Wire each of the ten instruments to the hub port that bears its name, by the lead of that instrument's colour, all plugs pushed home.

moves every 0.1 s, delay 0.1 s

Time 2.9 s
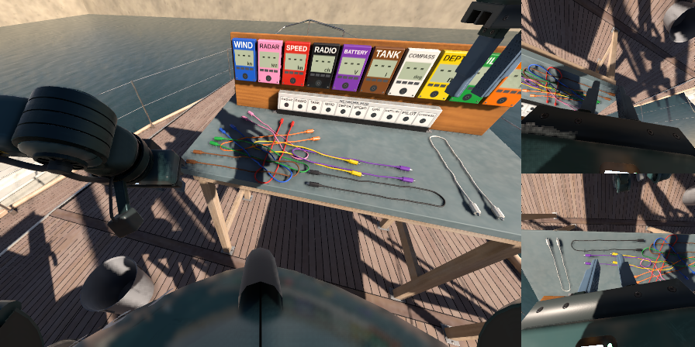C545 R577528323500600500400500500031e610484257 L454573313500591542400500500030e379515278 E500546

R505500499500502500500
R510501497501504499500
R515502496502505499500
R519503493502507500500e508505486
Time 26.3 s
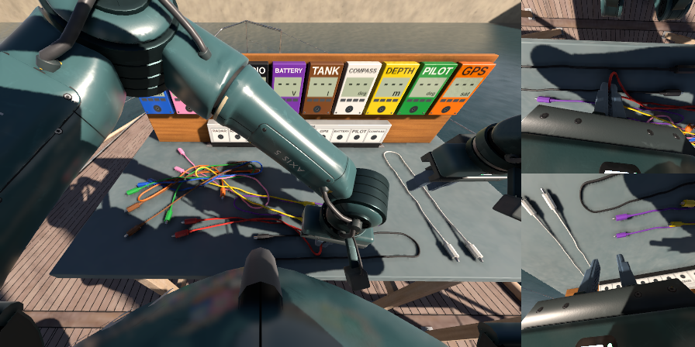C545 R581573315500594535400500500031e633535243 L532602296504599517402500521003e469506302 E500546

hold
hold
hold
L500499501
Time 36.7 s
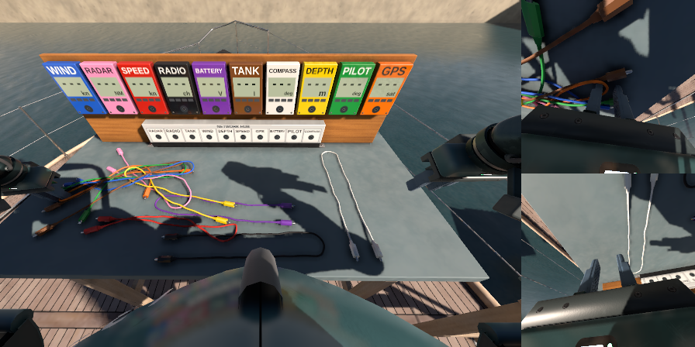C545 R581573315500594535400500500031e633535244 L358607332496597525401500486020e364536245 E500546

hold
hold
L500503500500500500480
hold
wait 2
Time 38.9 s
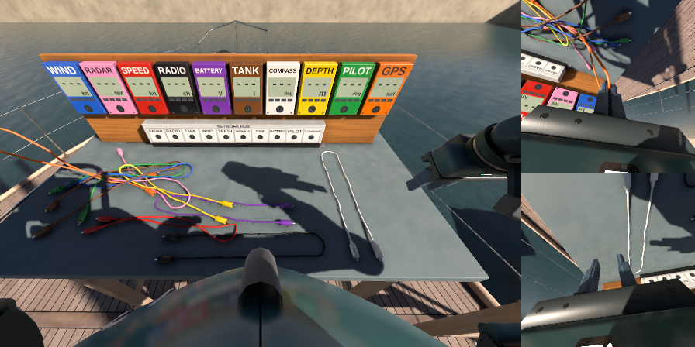C545 R581573315500594535400500500031e633535243 L360547333492583555401500486003e364536236 E500546

L511432504516501502500
L513432505515502502500
L516433505513502502500
L520434506512502502500e504478517
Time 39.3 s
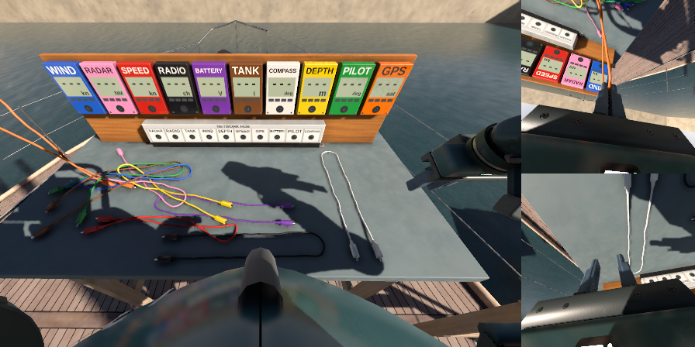C545 R581573315500594535400500500031e633535243 L365519335491569572401500488003e364531241 E500546

L524437507511503501500e505472518
L528439507510504501500e507470517
L529450508508506500500
L528460508506506500500
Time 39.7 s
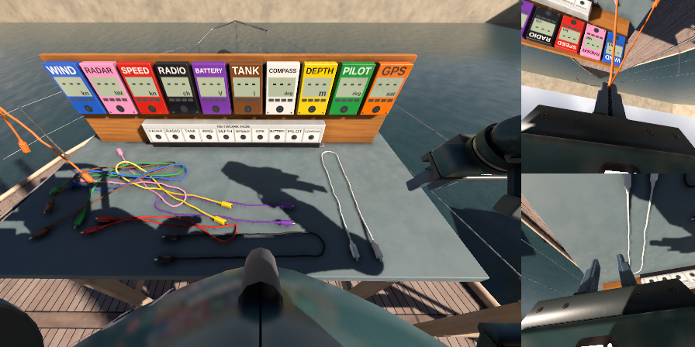C545 R581573315500594535400500500031e633535243 L376493338494558581400500493003e367519249 E500546

L521474506504505500500
L514485503503503500500
L506494501502502500500
L502498501
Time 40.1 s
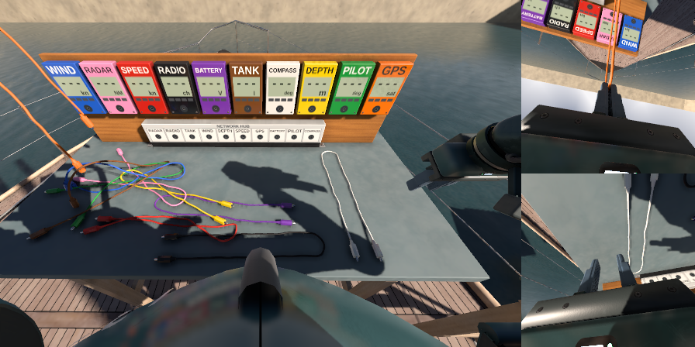C545 R581573315500594535400500500031e633535243 L383483340499553585400500499003e368515251 E500546

hold
hold
hold
hold
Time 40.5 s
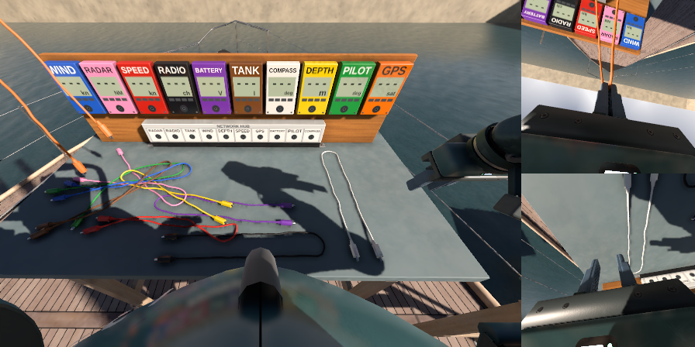C545 R581573315500594535400500500031e633535243 L384483340500553585400500499003e368515252 E500546

L500501500
hold
hold
hold
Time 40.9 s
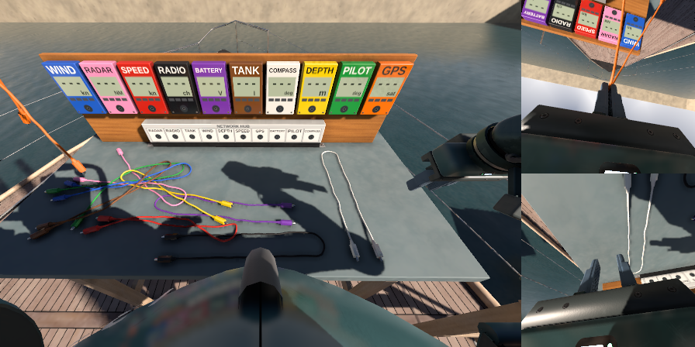C545 R581573315500594535400500500031e633535243 L384483340499553585400500499003e368515252 E500546

hold
hold
hold
hold
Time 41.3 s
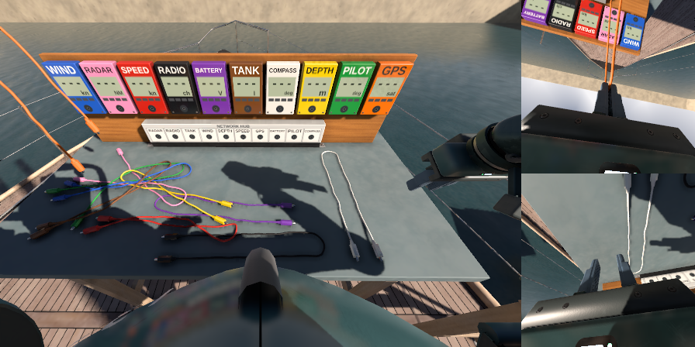C545 R581573315500594535400500500031e633535243 L384483340500553585400500499003e368515252 E500546

hold
hold
hold
hold
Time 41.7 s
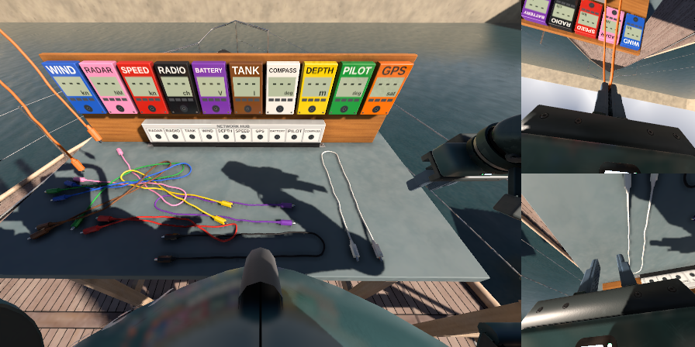C545 R581573315500594535400500500031e633535243 L384483340500553585400500499003e368515252 E500546

hold
hold
hold
hold
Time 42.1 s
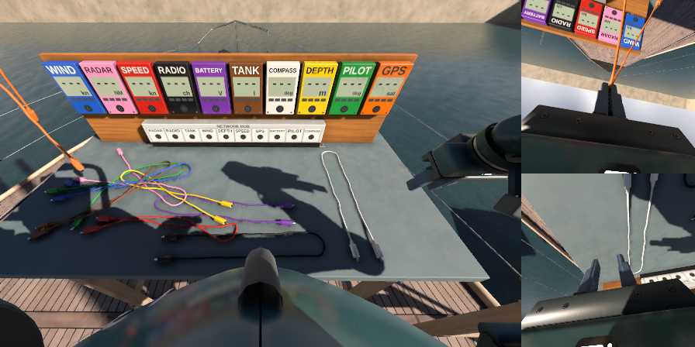C545 R581573315500594535400500500031e633535243 L384483340499553585400500499003e368515252 E500546

hold
hold
hold
hold
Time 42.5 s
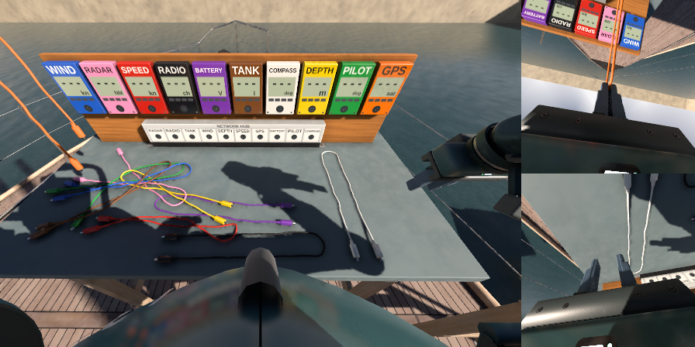C545 R581573315500594535400500500031e633535243 L384483340499553585400500499003e368515252 E500546

hold
hold
hold
hold
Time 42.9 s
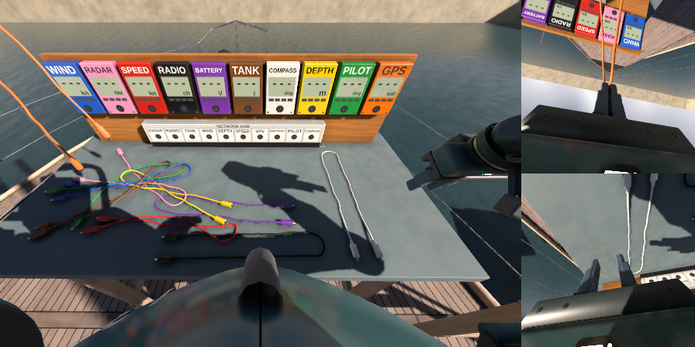C545 R581573315500594535400500500031e633535243 L384483340500553585400500499003e368515252 E500546

hold
hold
hold
hold
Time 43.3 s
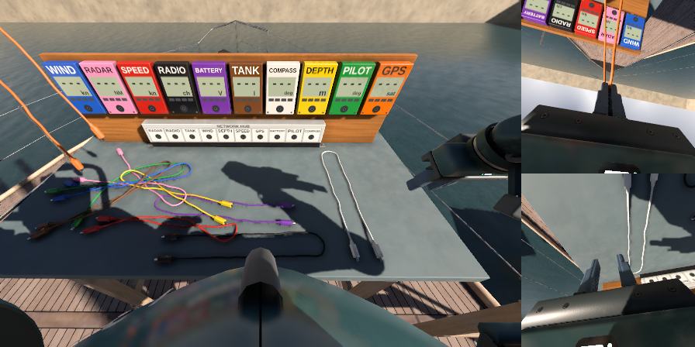C545 R581573315500594535400500500031e633535243 L384483340499553585400500499003e368515252 E500546

hold
hold
hold
hold
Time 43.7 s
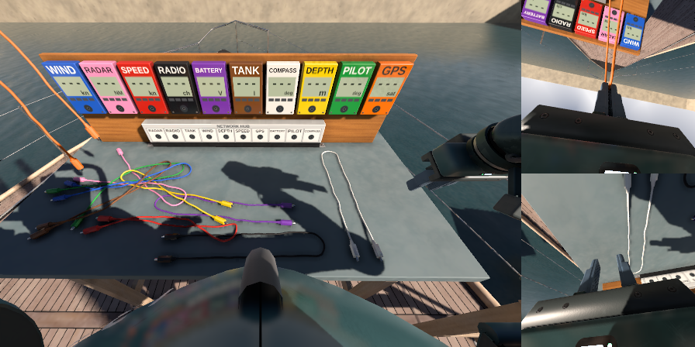C545 R581573315500594535400500500031e633535243 L384483340499553585400500499003e368515252 E500546

hold
hold
hold
hold
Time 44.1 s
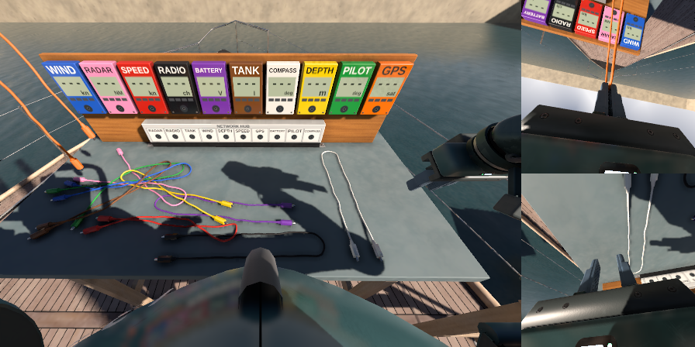C545 R581573315500594535400500500031e633535243 L384483340499553585400500499003e368515252 E500546

hold
hold
hold
hold
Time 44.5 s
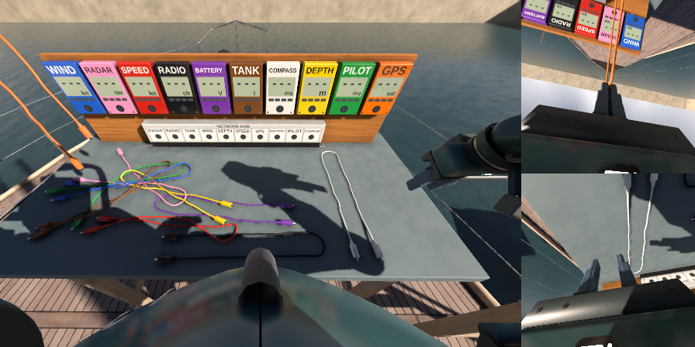C545 R581573315500594535400500500031e633535243 L384483340499553585400500499003e368515252 E500546

hold
hold
hold
hold
